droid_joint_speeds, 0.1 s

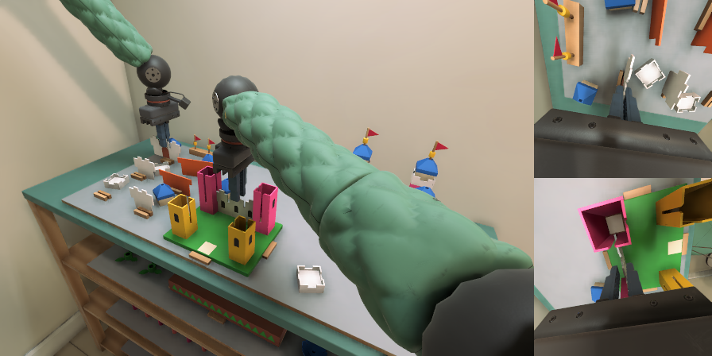R joints 35 32 -57 100 -135 94 142, 697 -117 95, 1 0 -100, -100 -2 -1, 14. L joints 94 25 -144 81 106 -39 -42, 832 238 85, 0 0 -100, -100 -1 0, 3. Torso joints 909. Base. Camera 258 -397 441, 78 37 -51, 46 -89 5

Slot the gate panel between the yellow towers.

[0.06, 0.05, 0.32, 0.09, 0.12, 0.30, -0.17, 0.87, -0.02, 0.33, 0.67, 0.48, -0.69, -0.58, 0.53, 1.00, 0.000, 0.000, 0.000, 0.00]
